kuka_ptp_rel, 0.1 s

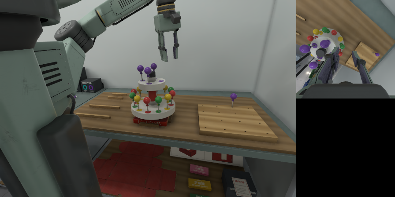R joints -19 119 64 88 64 109 76, 625 -261 270, 9 -8 -99, 39 -91 11, 38. Torso joints 608. Base. Camera 6 -255 335, 92 14 -38, 12 -99 -6

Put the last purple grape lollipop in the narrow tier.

PTP_REL {A1 3.78, A2 0.56, A3 2.85, A4 -2.37, A5 0.67, A6 -0.75, A7 -3.17}
